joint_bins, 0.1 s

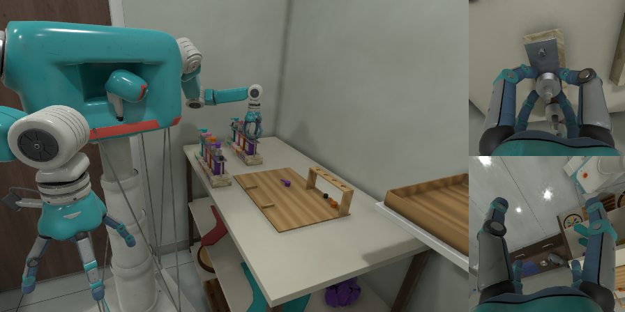R joints 68 46 -69 92 -100 86 148, 485 -202 215, 0 0 -100, 0 100 0, 126, tips 0 -73 123, 72 0 123, 0 72 123, -72 0 123. L joints -42 31 54 110 54 -101 65, 25 639 138, 0 -1 -100, 25 -97 1, 40, tips 0 26 123, 27 0 124, 0 -27 123, -26 0 123. Torso joints 582. Base. Camera 867 -232 542, -68 62 -40, 66 75 4

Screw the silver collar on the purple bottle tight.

128 128 128 128 128 128 128 255 128 128 128 128 128 128 128 128 128 128 128 128 128 128 128 128 128 128 128 63 128 128 128 128 128 128 128 128 128 128 128 128 128 128 128 128
